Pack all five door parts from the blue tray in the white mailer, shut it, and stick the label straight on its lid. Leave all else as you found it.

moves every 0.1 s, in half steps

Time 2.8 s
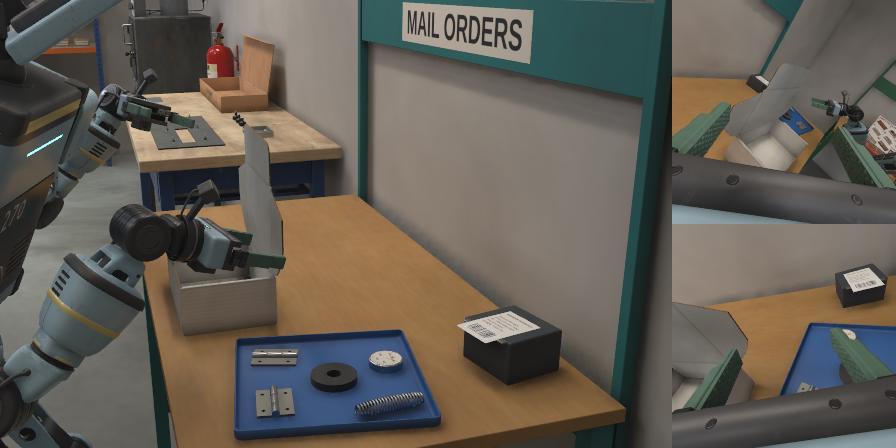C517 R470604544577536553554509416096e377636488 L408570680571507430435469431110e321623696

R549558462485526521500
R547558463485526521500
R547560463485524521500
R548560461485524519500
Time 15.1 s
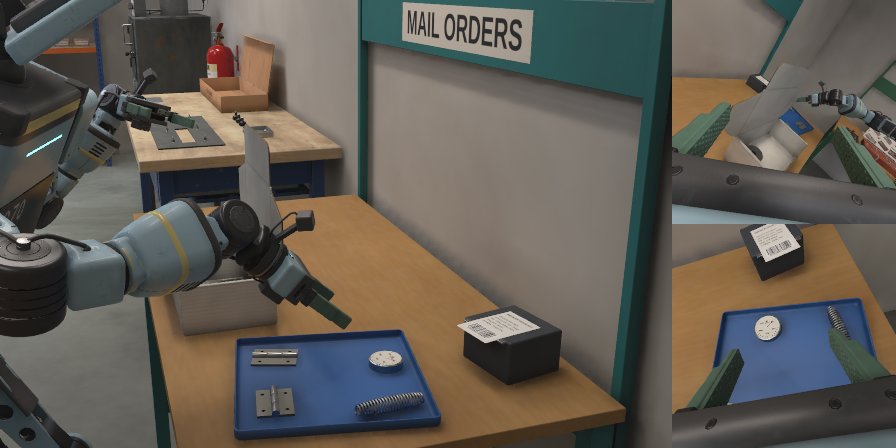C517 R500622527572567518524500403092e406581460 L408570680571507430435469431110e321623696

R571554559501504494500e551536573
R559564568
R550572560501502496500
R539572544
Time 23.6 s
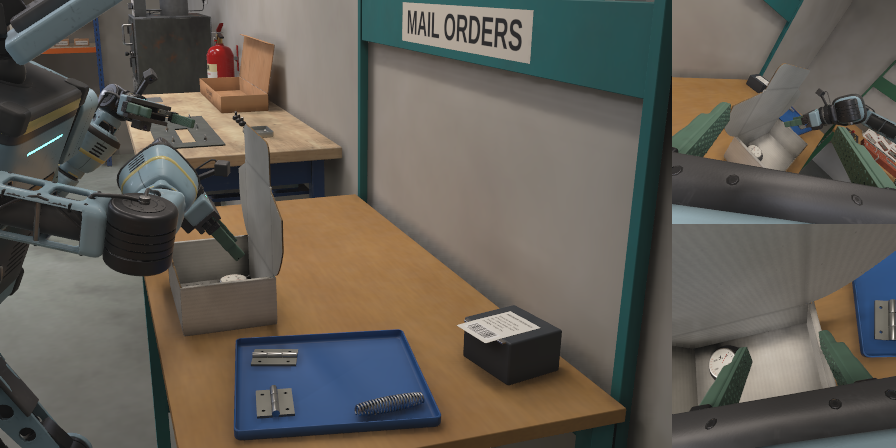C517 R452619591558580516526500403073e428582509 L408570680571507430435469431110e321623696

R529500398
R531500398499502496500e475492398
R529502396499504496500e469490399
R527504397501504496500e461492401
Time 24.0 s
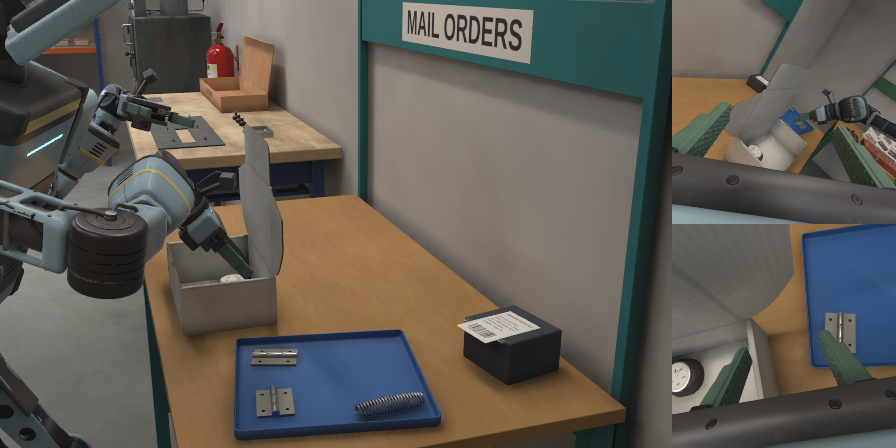C517 R458619569560579514524500403073e423581486 L408570680571507430435469431110e321623696

R527508397501504496500
R525512397501504496500
R521520398501506494500
R519524398502508492500e436500420
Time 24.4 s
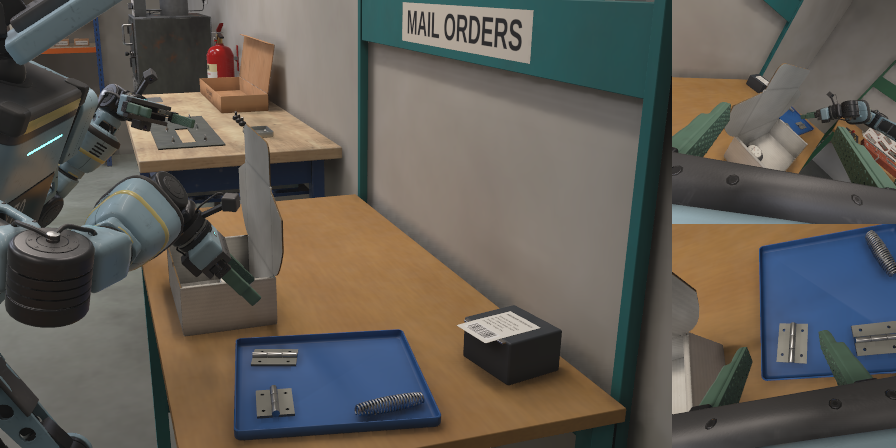C517 R463622546563576513520500402073e411581466 L408570680571507430435469431110e321623696

R516528399502508492500e432506428
R514530399500508492500
R514534399500508492500
R517538403502508492500
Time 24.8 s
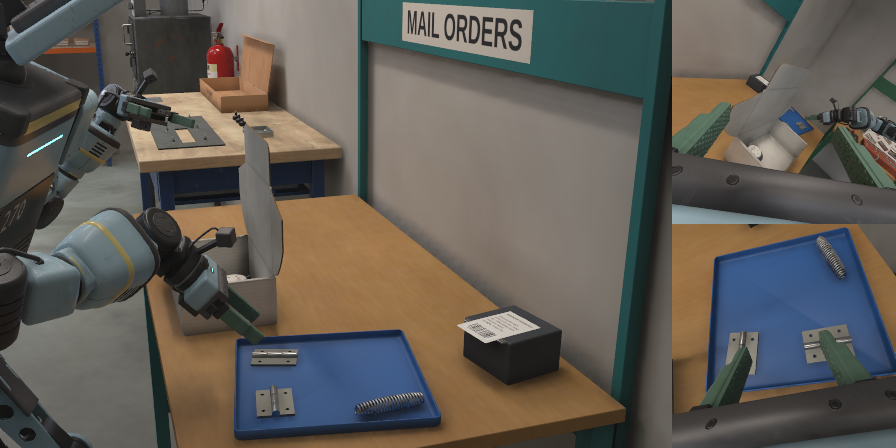C517 R466629524569572510514500401073e396582452 L408570680571507430435469431110e321623696

R520552420501508494500
R524562440501506494500
R522560466
R516548485e501512504
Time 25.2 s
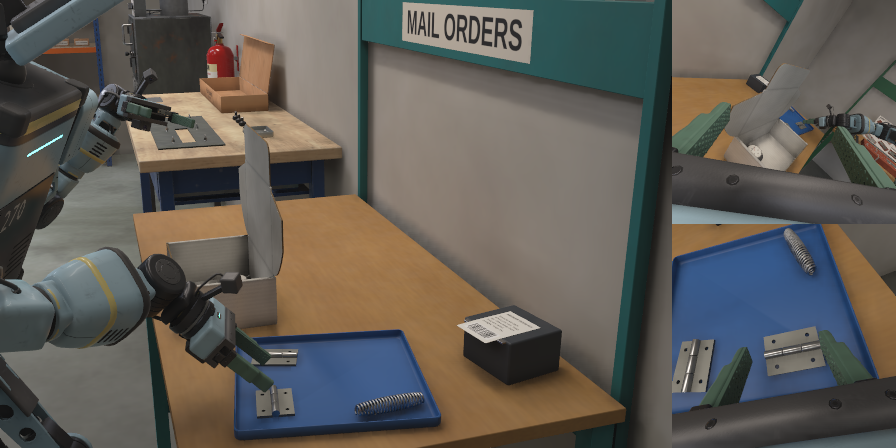C517 R470642513571570508511500401073e388585447 L408570680571507430435469431110e321623696

R507524497
R502506500
hold
hold
R500500500500500500527
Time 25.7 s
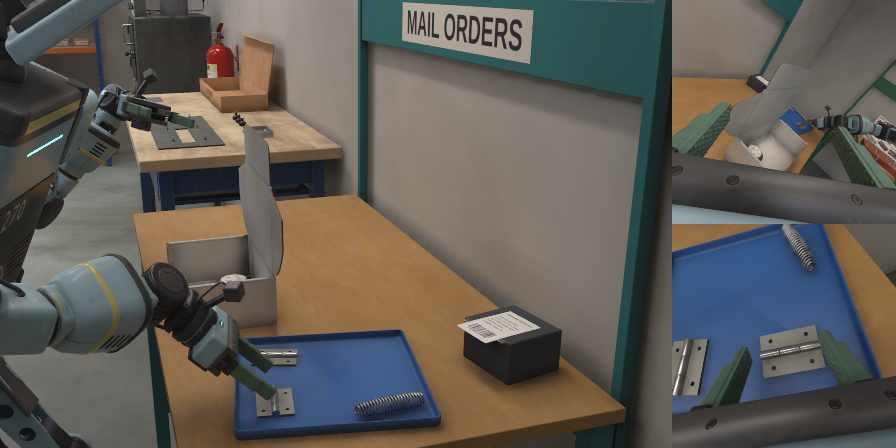C517 R471643513571570508511500401073e388586448 L408570680571507430435469431110e321623696

hold
hold
hold
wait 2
R506508499
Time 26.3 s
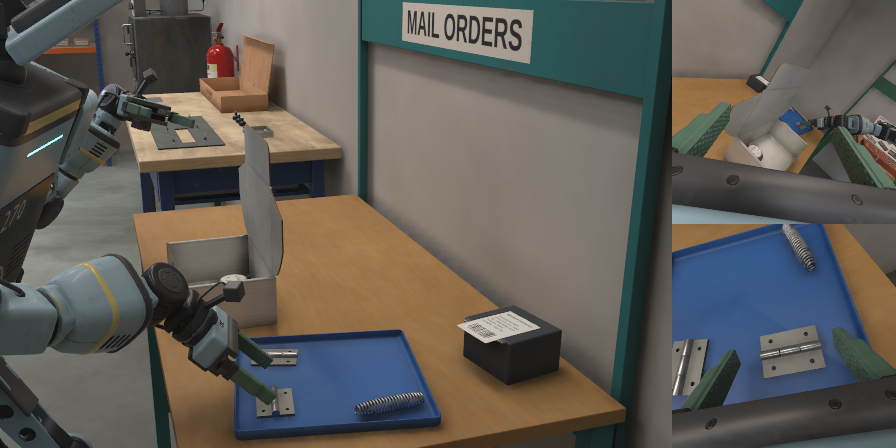C517 R471643513571570508511500401100e388586448 L408570680571507430435469431110e321623696

R515522497500502500500
R517532498
R513534499
R506524501
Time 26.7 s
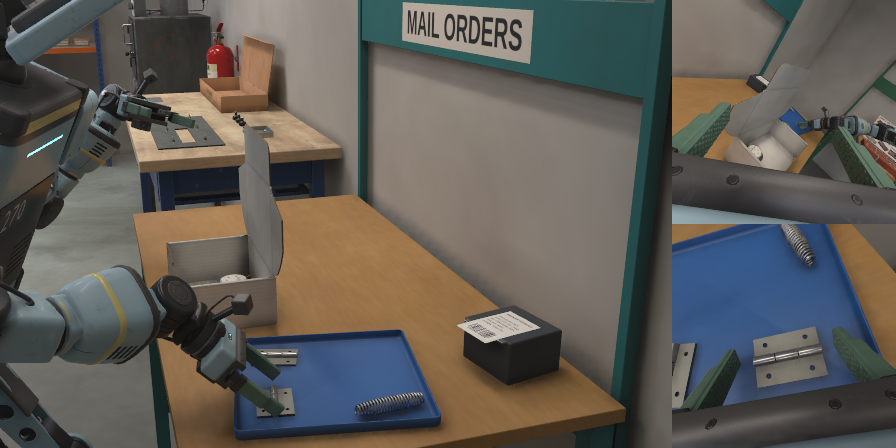C517 R474649513571570507510500401100e390589450 L408570680571507430435469431110e321623696

R500512500
hold
hold
hold
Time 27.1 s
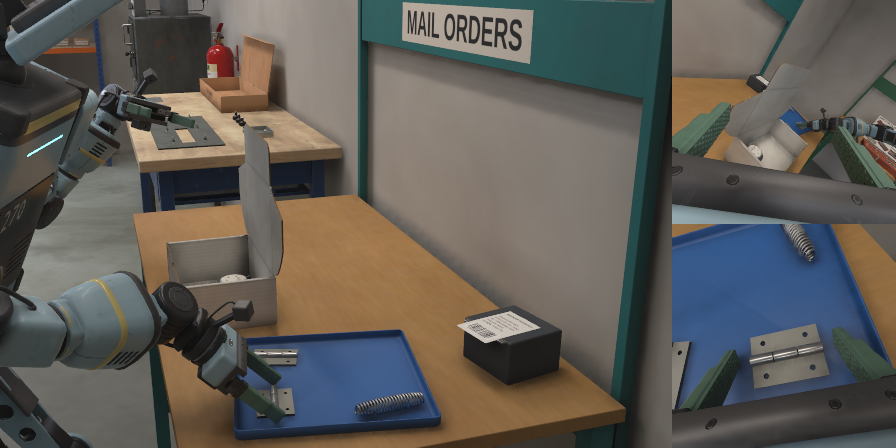C517 R474651513571570507510500401100e390590450 L408570680571507430435469431110e321623696

R500500500500500500460
R500500500500500500460
R500500500500500500464
hold
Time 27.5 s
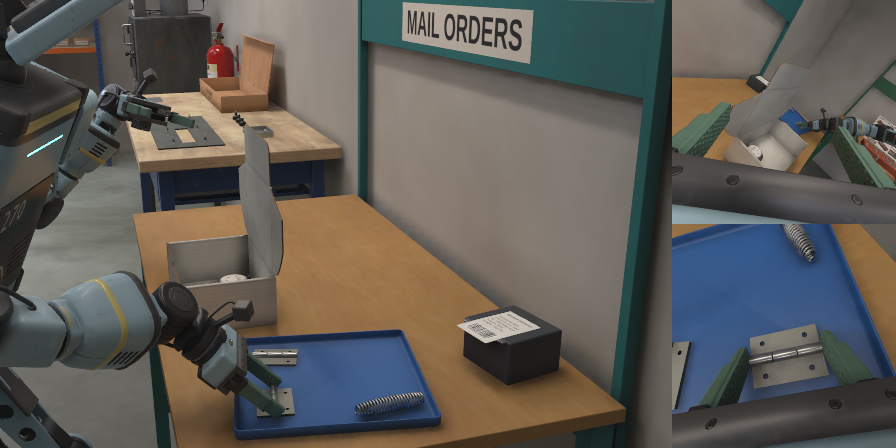C517 R474651513571570507510500401075e390590450 L408570680571507430435469431110e321623696

hold
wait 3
R500470500
R499440504
R498414520498498500500e510462494
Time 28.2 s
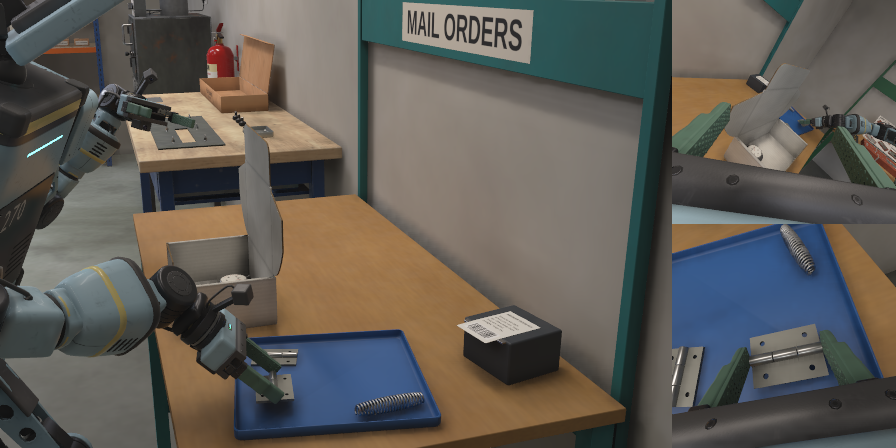C517 R474643513571570507510500401075e390587449 L408570680571507430435469431110e321623696

R491408541500496502500e523462505
R485418568499494506500
R480438590498492508500
R479450602498490508500
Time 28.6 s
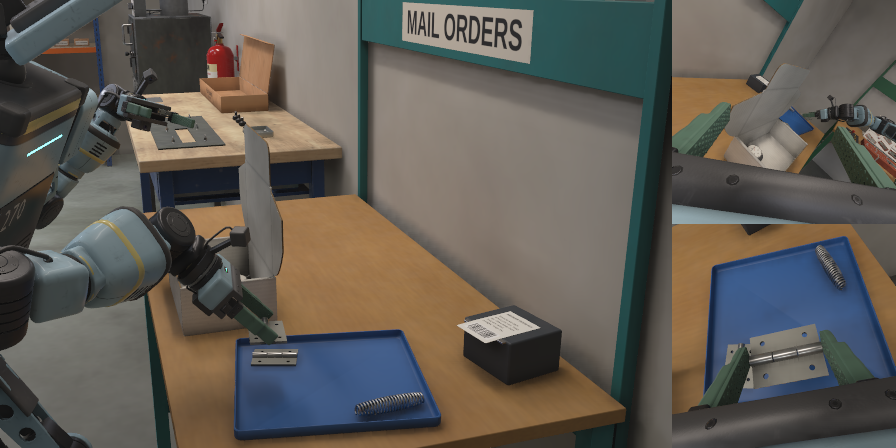C517 R470627529568573510515499401075e398582453 L408570680571507430435469431110e321623696

R477456603498490508500e566490556
R477460605498490508500e568488564
R474466607499492506500e566492574
R474474607499492506500e562496581
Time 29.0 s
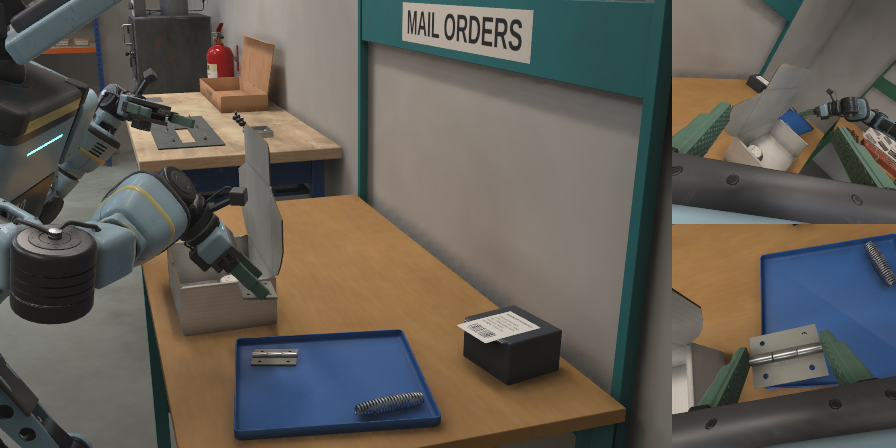C517 R465619552563577513522499402075e412580467 L408570680571507430435469431110e321623696

R474478609499492506500e558496589
R473486611501494506500e553498594
R471492610501494504500e546500598
R470498608499494504500e537504602
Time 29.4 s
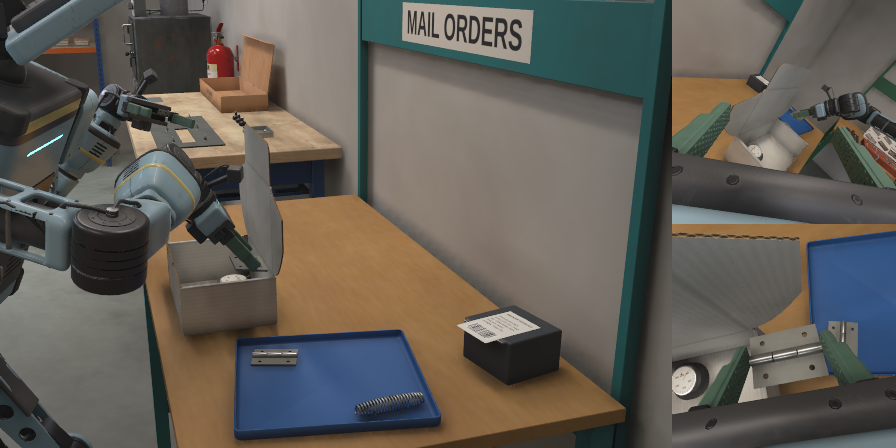C517 R459616576559579516527499404075e424580487 L408570680571507430435469431110e321623696

R470500608499496504500e530504605
R470506606502496502500e522504605
R472514598500496502500
R479518575
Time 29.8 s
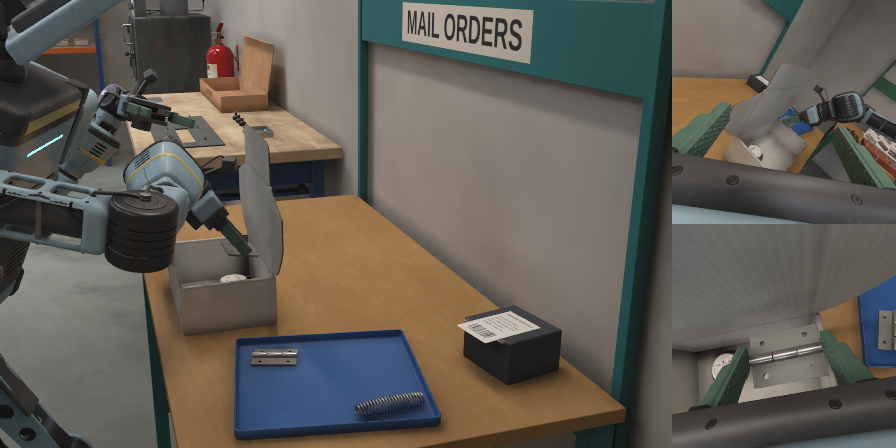C517 R453618598557581517529499404075e429581510 L408570681571507430435469431110e321623696

R485524548
R493516521
R499504506
hold
hold
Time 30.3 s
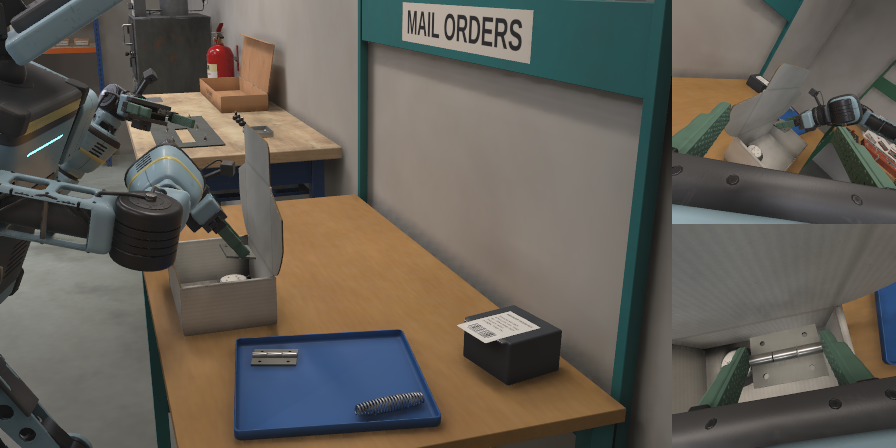C517 R452621602557580517529499404075e429583516 L408570680571507430435469431110e321623696

R504526501499500504500
R508554502499500506500
R510578502499498506500
R510588502501498504500
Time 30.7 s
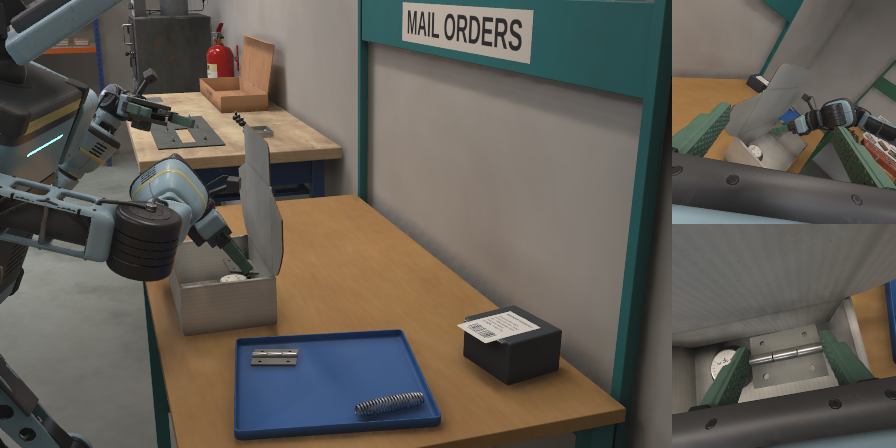C517 R453631603554582517530500405075e427588516 L408570680571507430435469431110e321623696

R508588502
R506578501500500500500
R502558500
R500540500e493512503
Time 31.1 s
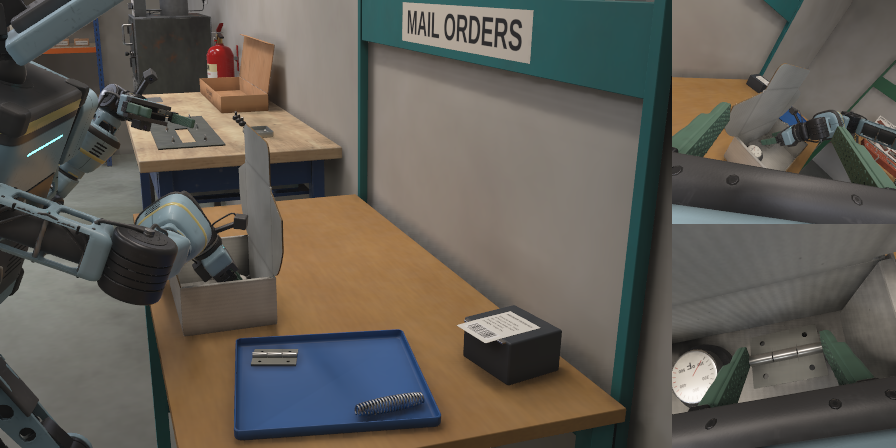C517 R455648603553583517530500405075e424597516 L408570680571507430435469431110e321623696

R500518500
hold
R498504500
hold
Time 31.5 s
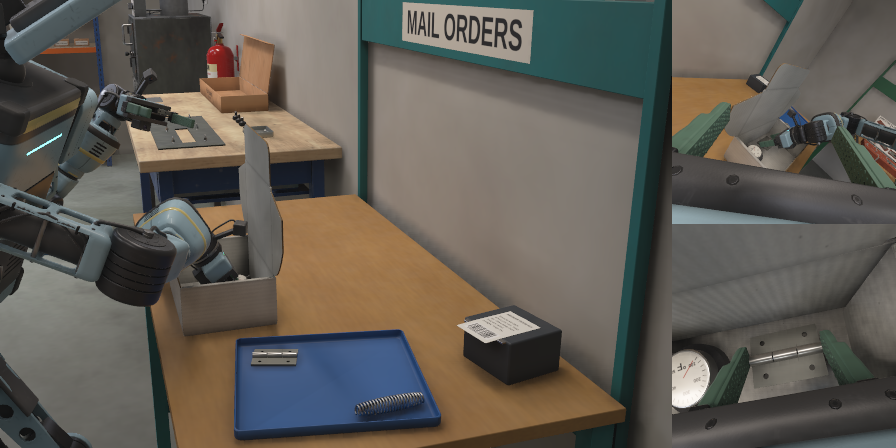C517 R455650603554582517530500405075e424597517 L408570680571507430435469431110e321623696

R500500500500500500500
hold
hold
hold
R500500500500500500518
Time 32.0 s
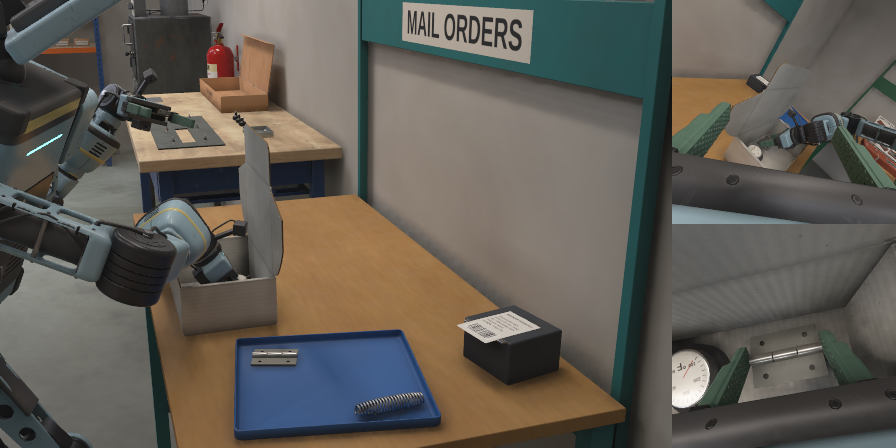C517 R455650603554582517530500405076e424597517 L408570680571507430435469431110e321623696

hold
hold
hold
R500498500
R496482499500500502500
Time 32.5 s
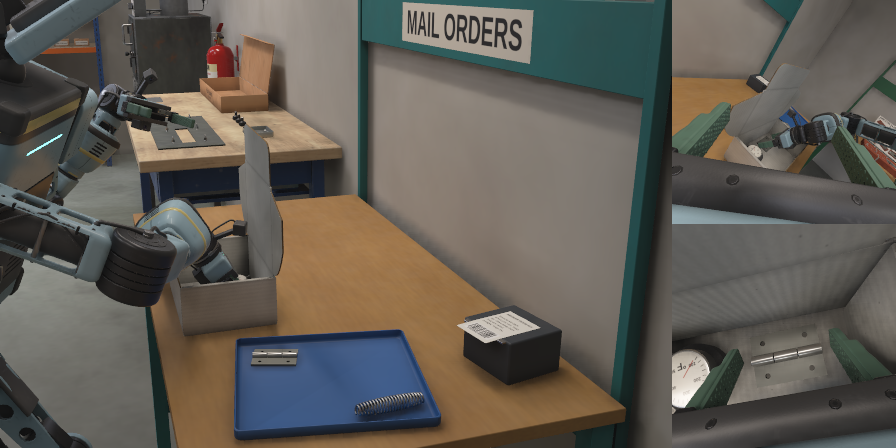C517 R455650603554582517530500405093e424597517 L408570680571507430435469431110e321623696

R490458498
R487430495
R485412495
R487404487500502500500
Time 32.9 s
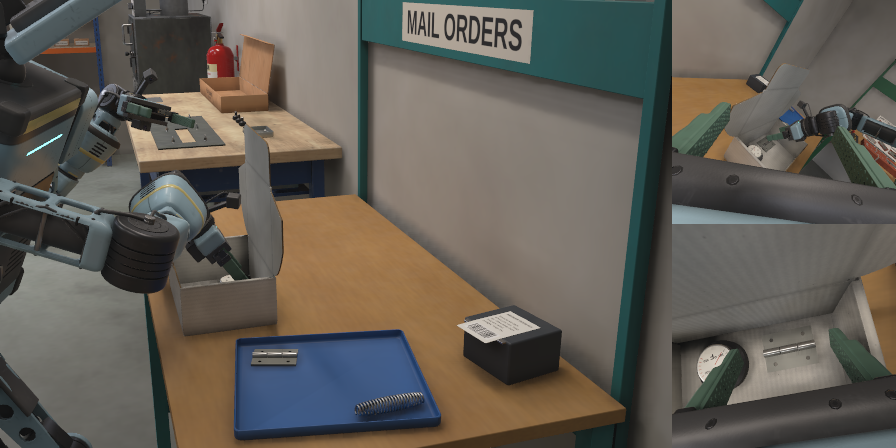C517 R452634602554583517530500405093e426591516 L408570680571507430435469431110e321623696

R490404473e515450479
R502424447500504498500e510456455
R513450423501508496500
R521476404501508496500
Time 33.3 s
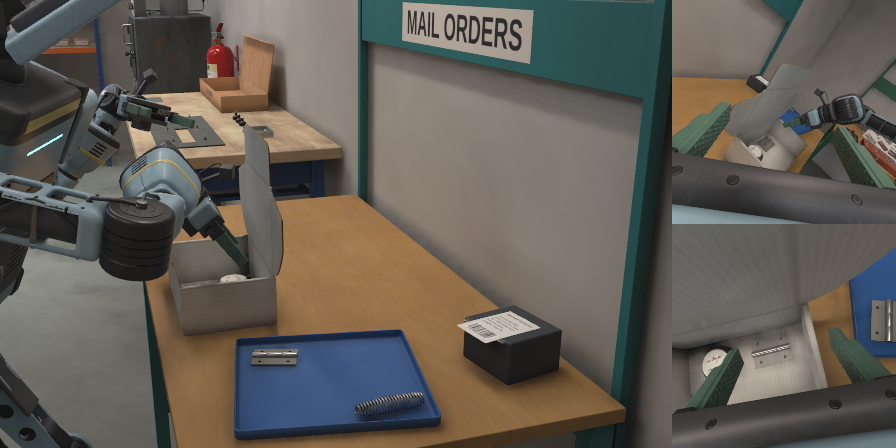C517 R453619589556581515526500403093e428583506 L408570681571507430435469431110e321623696

R526492399501508496500
R526500399501508496500
R528502400499510496500
R528512400500514492500e465496416
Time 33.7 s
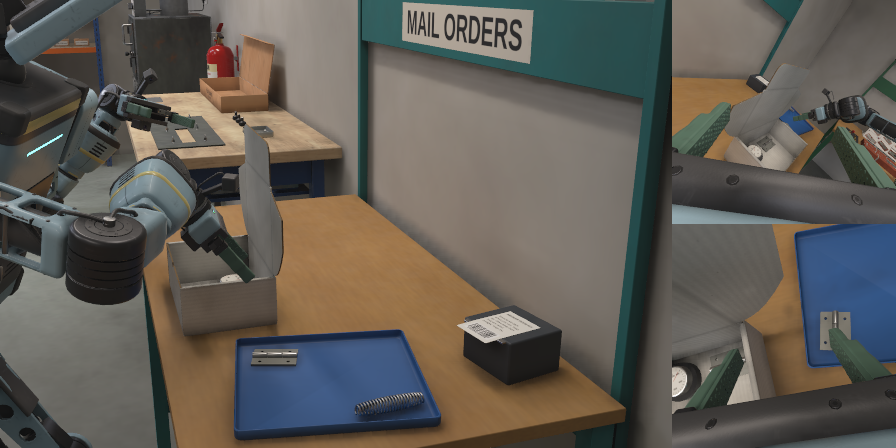C517 R459619567560579512520500402093e422582486 L408570680571507430435469431110e321623696

R529524404500518490500
R526540420501524488500
R523556442501528486500
R525570462501526486500
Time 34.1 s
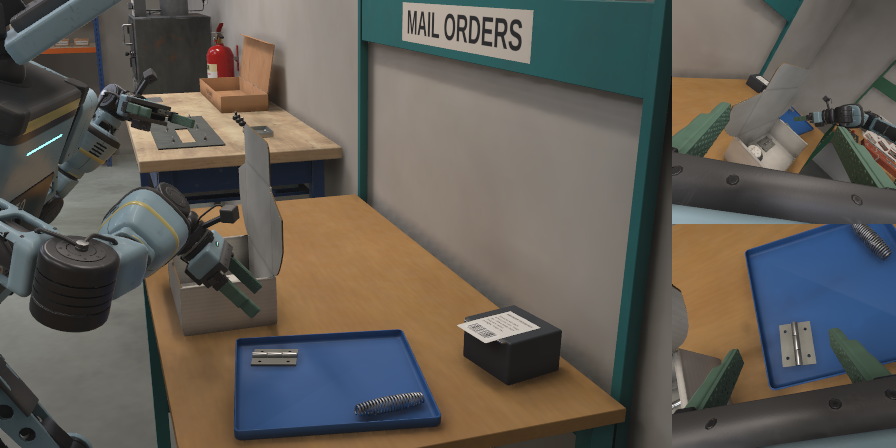C517 R464629551568573501502500400093e415586475 L408570680571507430435469431110e321623696

R526580477501520488500
R521572488501510494500e490534508
R515552495500504498500e494518507
R511528498e499510504
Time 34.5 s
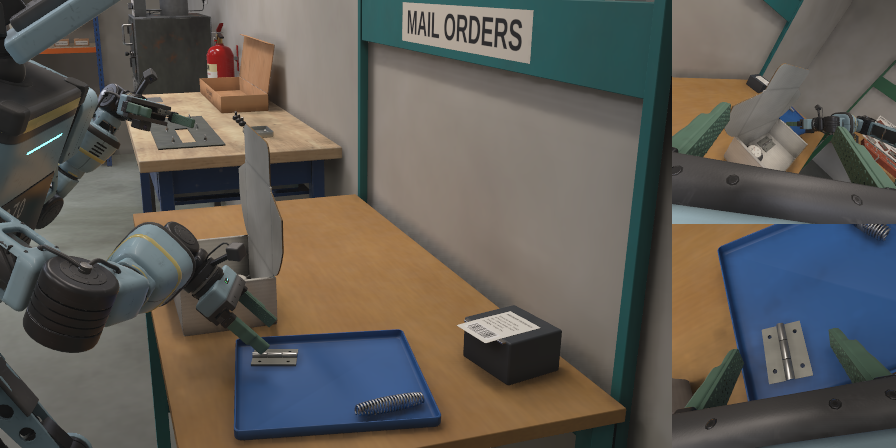C517 R468643549571571496494500400093e413594476 L408570680571507430435469431110e321623695

R502512500e500506502
hold
hold
R511516505500498498460
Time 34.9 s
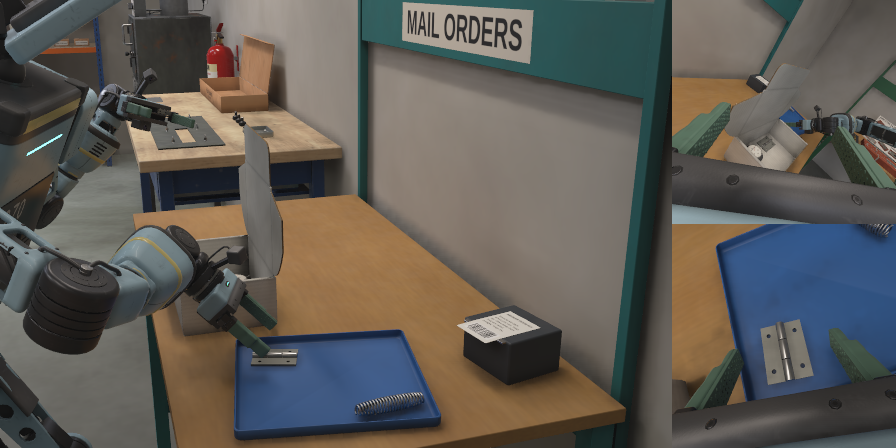C517 R469644549571570496494500400093e413594476 L408570680571507430435469431110e321623696

R521530507500496498460
R518534504500496498460
R512528501500498498462e505498507
R504518499e507492506
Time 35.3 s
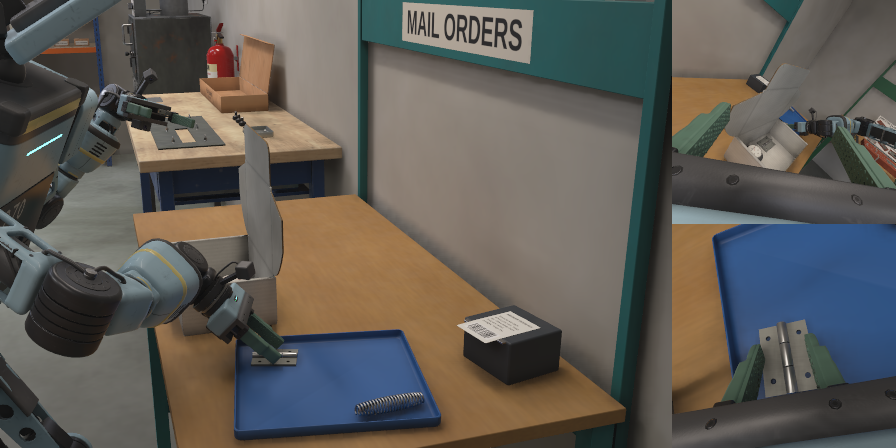C517 R472650550572569498496500400037e413596478 L408570680571507430435469431110e321623696

hold
R498504500
hold
R500504500500500502465
hold
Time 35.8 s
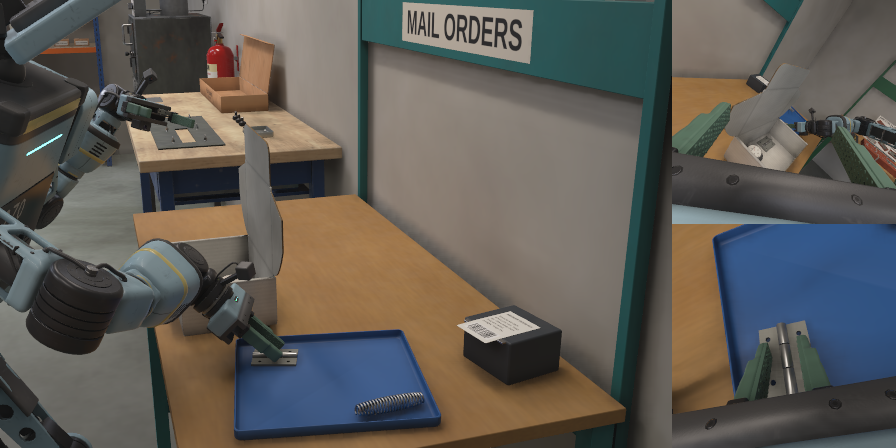C517 R472650550572569498497500400021e414595478 L408570680571507430435469431110e321623696

hold
hold
hold
hold
R498476500
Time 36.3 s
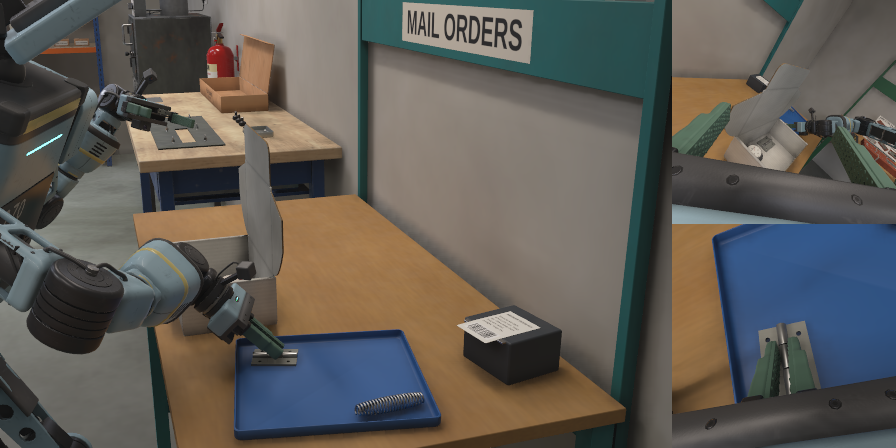C517 R472650550572569497496500400011e414595478 L408570680571507430435469431110e321623696

R496444501
R495410503500496502500
R486398507499490506500e512442484
R474398517498480510500e512436484
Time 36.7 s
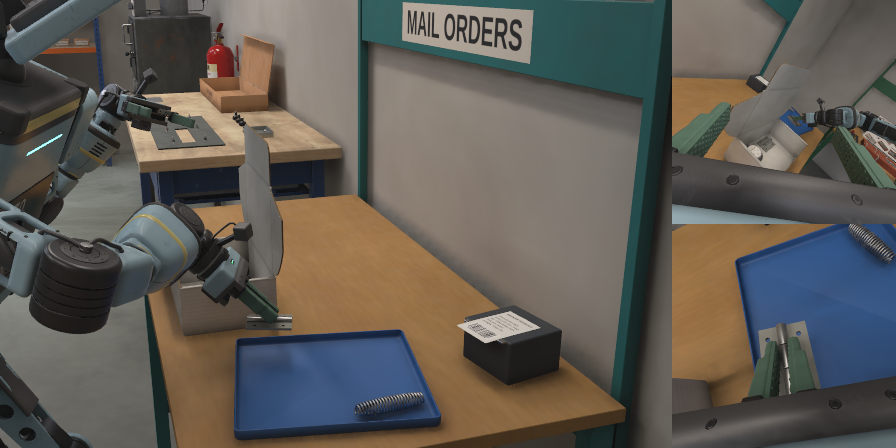C517 R470631551570572501502500400011e415587475 L408570680571507430435469431110e321623696

R462408531497474514500e512440490
R454430557499472514500e521456517
R455448584499476512500e532470548
R461472600498482510500e541488575
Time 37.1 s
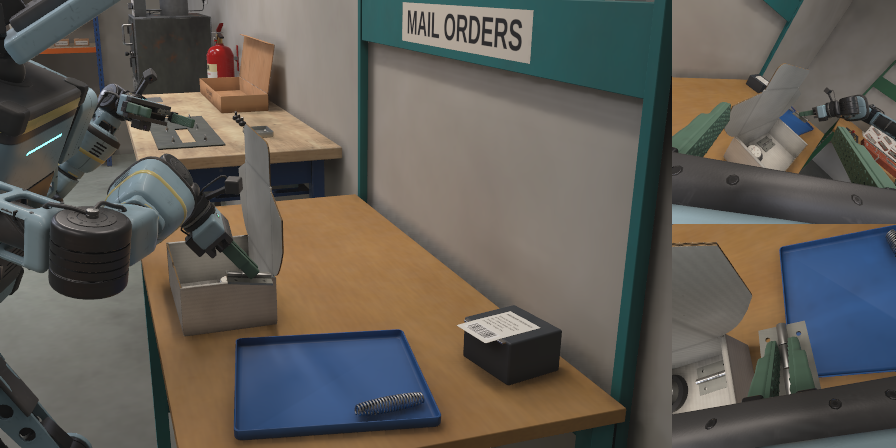C517 R461617565561578512521500402011e420578479 L408570680571507430435469431110e321623695

R466486607499486506500e540496589
R467496610499490504500e536502598
R470498608501492504500e527502600
R471508604501494504500e519506600
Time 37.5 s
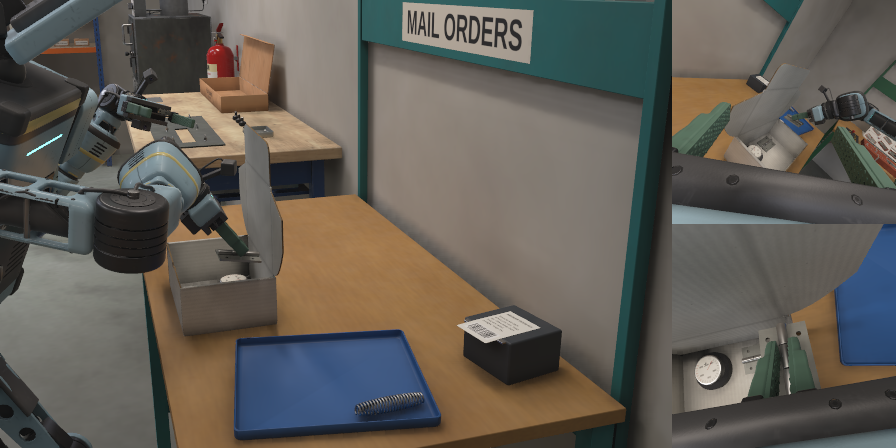C517 R454617588557580516528500404011e428577500 L408570680571507430435469431110e321623696

R472514596500496502500
R477522575500496502500
R485524548
R495514521
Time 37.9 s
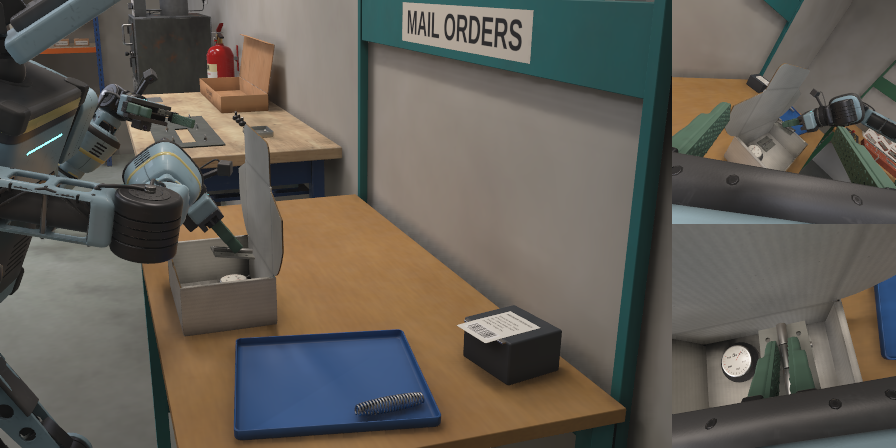C517 R450621602556581517530500404011e429580516 L408570681571507430435469431110e321623696

R499504506
hold
hold
R504522501500500502500
R510548502499500504500
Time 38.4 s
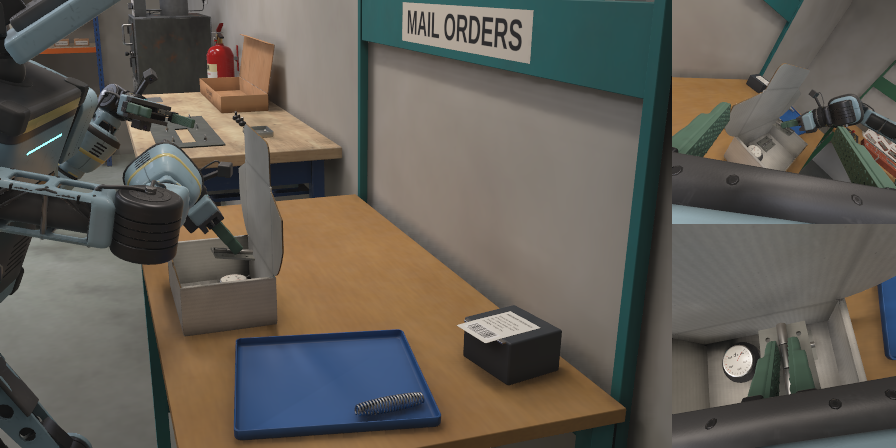C517 R451623603555581517530500404011e429581516 L408570680571507430435469431110e321623695

R512570501499500504500
R512578503
R510578502500500502500
R506568501e491528504
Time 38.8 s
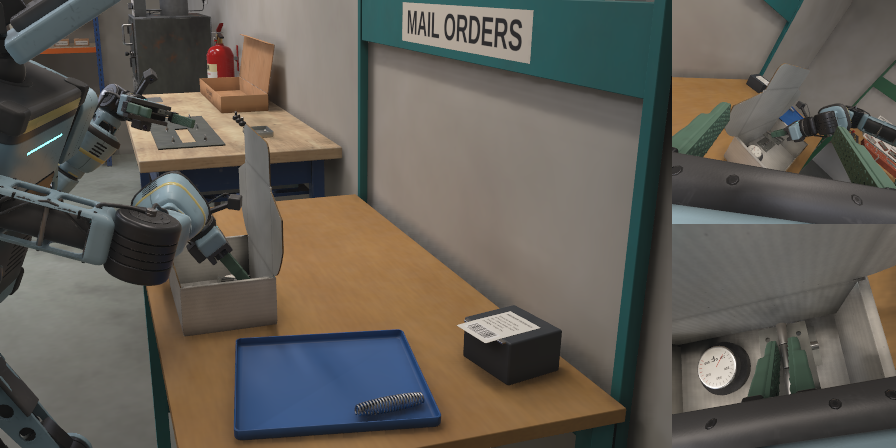C517 R453639603553583517530500404011e426590517 L408570680571507430435469431110e321623695

R502550500e493518503
R500534500
R498516500
R500504500
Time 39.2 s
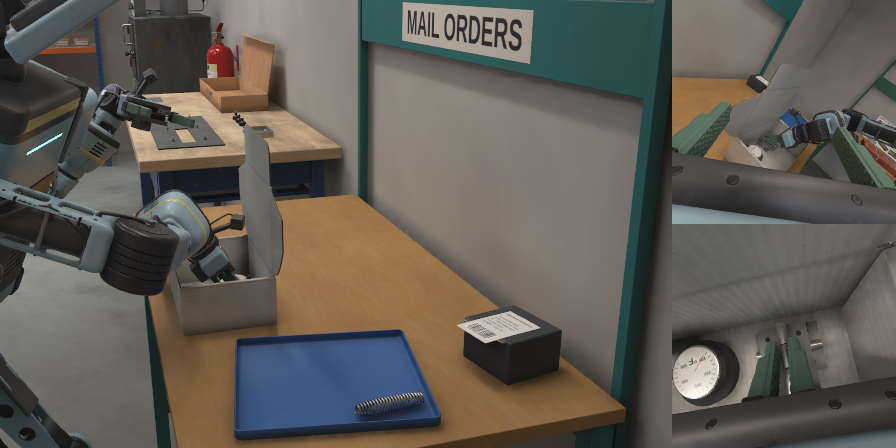C517 R453647603554583517530500404011e425593517 L408570680571507430435469431110e321623695

hold
hold
R500502500500500500526
hold
hold
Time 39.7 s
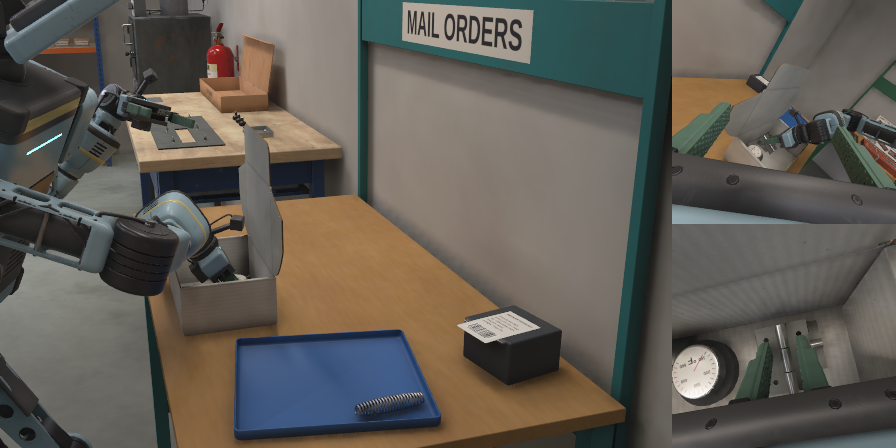C517 R453648603554583517530500404033e425593517 L408570680571507430435469431110e321623695

hold
hold
hold
R498486500
R495460497
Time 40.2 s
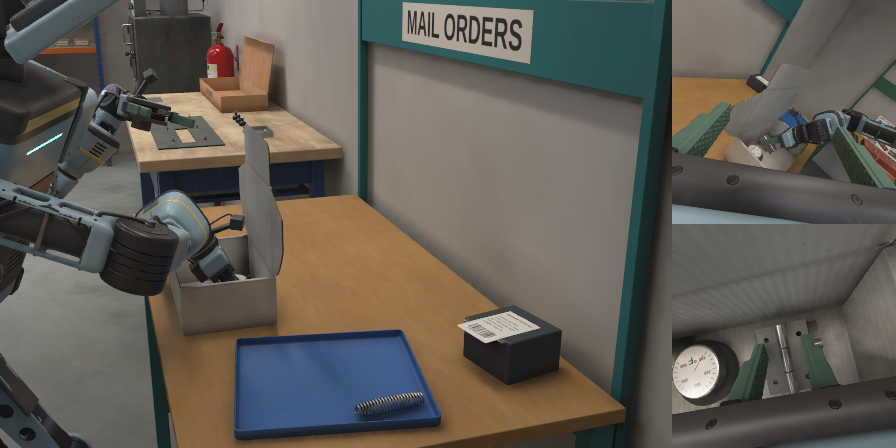C517 R453647603553583517530500404037e425593517 L408570680571507430435469431110e321623695

R491432496
R487410495500500498500
R489404483
R496408462501500496500e512448464
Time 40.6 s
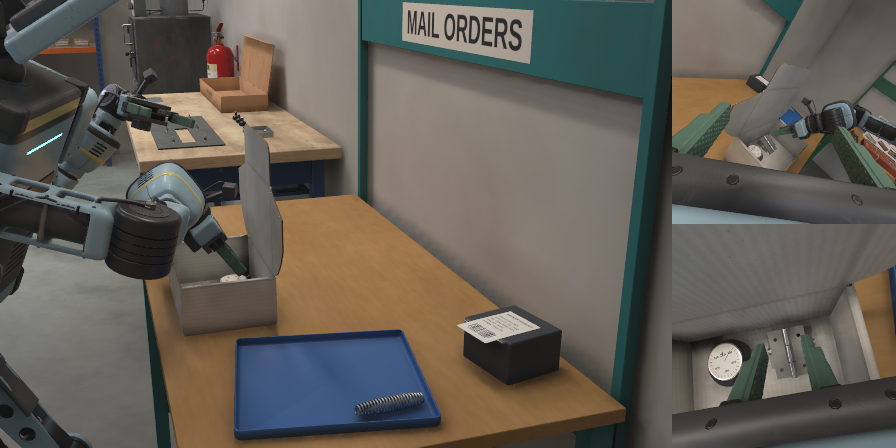C517 R451629601554582517530500405037e428585515 L408570681571507430435469431110e321623695

R508430436501500496500
R519460414501500494500
R525486399501500494500
R527496395501500494500
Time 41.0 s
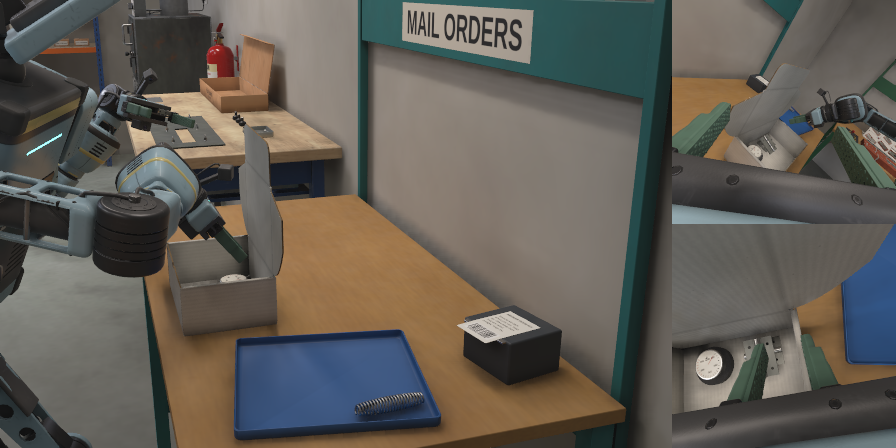C517 R454619584558580518530500405037e427579497 L408570680571507430435469431110e321623695

R531500398501500494500e466492396
R532502401501500494500e461490401
R539504400501500494500e453492406
R546506404501500494500e449496415
